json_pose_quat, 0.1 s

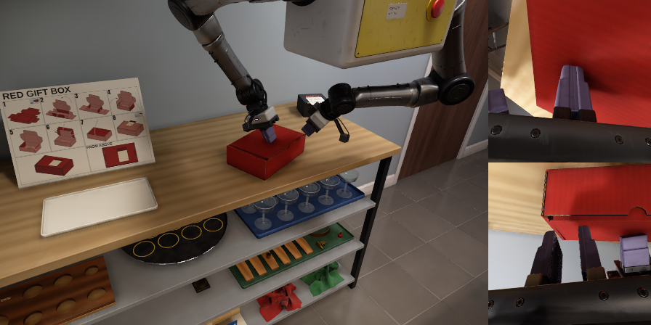R 287 -156 127, 60 9 -80, -35 92 -16, 22. L 344 -35 97, -33 -30 -89, 86 29 -42, 0. Base. Camera -481 600 622, 72 -46 -52, -53 -85 2
{"right": {"position": [0.287, -0.156, 0.127], "rotation": [0.319, -0.196, 0.927, -0.020], "gripper": 0.022}, "left": {"position": [0.344, -0.035, 0.097], "rotation": [0.054, -0.552, -0.801, 0.224], "gripper": 0.000}, "base": [0.000, 0.000, 0.000]}

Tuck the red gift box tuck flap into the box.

{"right": {"position": [0.323, -0.206, 0.133], "rotation": [0.336, -0.249, 0.900, -0.124]}, "left": {"position": [0.343, -0.035, 0.092], "rotation": [0.055, -0.552, -0.801, 0.224], "gripper": 0.001}}
